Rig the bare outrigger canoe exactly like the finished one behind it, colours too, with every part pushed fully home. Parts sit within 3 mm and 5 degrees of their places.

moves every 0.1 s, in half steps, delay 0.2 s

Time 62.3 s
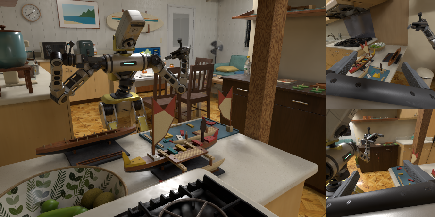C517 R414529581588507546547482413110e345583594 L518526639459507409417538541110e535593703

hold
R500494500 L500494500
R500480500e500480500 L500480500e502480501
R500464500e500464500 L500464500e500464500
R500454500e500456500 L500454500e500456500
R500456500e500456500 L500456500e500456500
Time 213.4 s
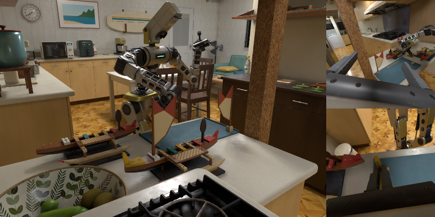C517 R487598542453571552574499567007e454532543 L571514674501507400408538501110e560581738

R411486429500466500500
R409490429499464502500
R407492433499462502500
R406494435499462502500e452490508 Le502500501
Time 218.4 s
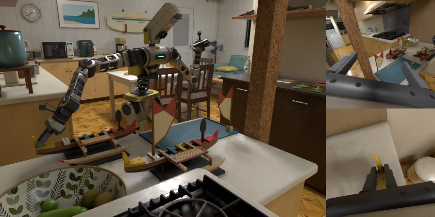C517 R367609480442571461444500583019e400538566 L571514674501507400408538501110e560581738

R508460507
R505464503
R502474501
R500488500
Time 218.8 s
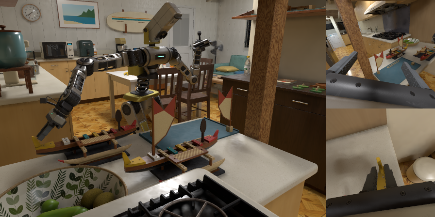C517 R369601481442571461444500583019e396537569 L571514674501507400408538501110e560581738

hold
hold
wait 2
R501496494497500501500
R503488481492496502500
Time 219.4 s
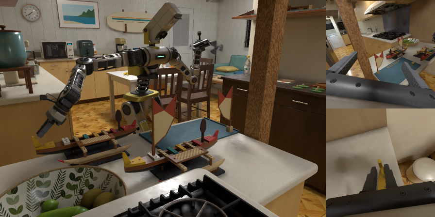C517 R369599481442571461444500583019e395536570 L571514674501507400408538501110e560581738

R507478463485490506500
R515466444480482507500
R526456428473476508500
R543448417468468508500e513486480
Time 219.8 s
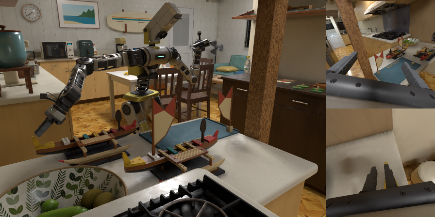C517 R370595475442566453440505580019e396536570 L571514674501507400408538501110e560581738

R562446411467460507500e516482479
R587448408468452505500e520482479
R620450411471444502500e526486469
R680448409473432499500
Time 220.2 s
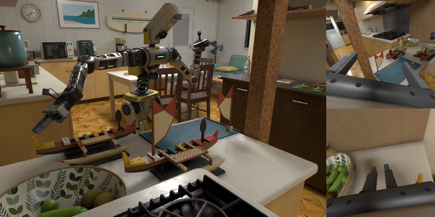C517 R381584457455549426421517559019e399533566 L571514674501506400408538501110e560581738

R759438414475416495500
R825426439478404490500
R850424482482400490500
R847416528484402491500
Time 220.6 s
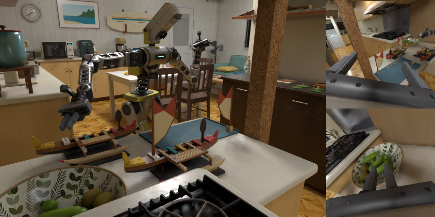C517 R427572438504533406404526505019e407531558 L571514674501507400408538501110e560581738

R809370548475420491500
R723312538463456484500
R633290523459486480500
R575302518464498478500
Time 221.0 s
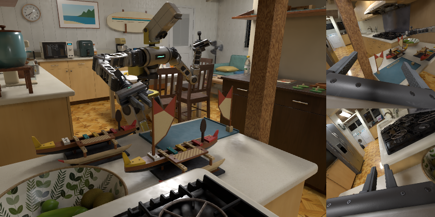C517 R496549443562516423422527443019e425530548 L571514673501507400408538501110e560581738

R549326522469500481500
R533358523475502484500
R519396520482502488500
R508438514489502492500
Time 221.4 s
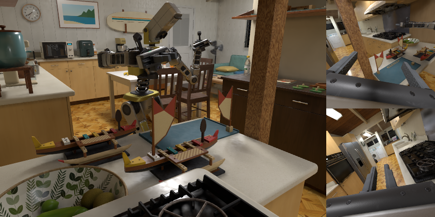C517 R512510448564488424427522435019e432525546 L571514674501507400408538501110e560581738

R502472505
hold
R500498500
hold
